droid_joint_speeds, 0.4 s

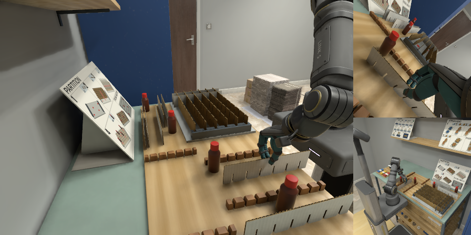R joints -16 27 30 110 -40 79 152, 364 150 70, -1 0 -100, 6 -100 0, 12, tips 12 27 104, 17 51 106, 4 51 105. Torso joints 583. Base. Camera 662 514 402, -15 -89 -44, -98 19 -5

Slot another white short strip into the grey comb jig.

[-0.01, 0.02, -0.01, 0.00, -0.01, -0.01, 0.02, 0.85, 0.000, 0.000, 0.000, 0.000, 0.000, 0.000, 0.000, 0.000, 0.000, 0.000, 0.000, 0.000, 0.000]
